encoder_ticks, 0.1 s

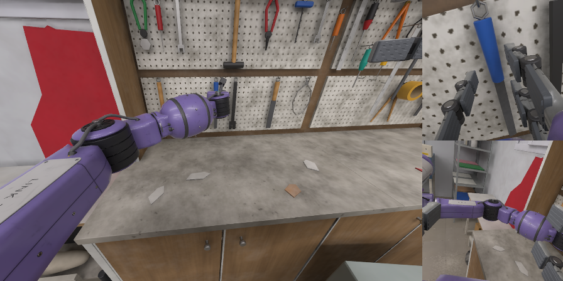R joints 46 71 61 131 -45 73 11, 288 -189 455, 34 94 -7, 94 -34 -1, 128. L joints 113 27 -70 61 7 -54 -100, 907 -106 266, 99 -7 -8, -8 -100 -2, 45. Torso joints 458. Camera 180 -9 416, 87 -9 -48, -10 -99 0
2571,2855,2740,3539,1531,2874,2170,128,3332,2360,1251,2741,2133,1432,912,45,458

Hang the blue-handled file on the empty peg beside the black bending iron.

2571,2856,2740,3539,1531,2874,2170,128,3313,2423,1263,2900,2170,1335,904,80,458
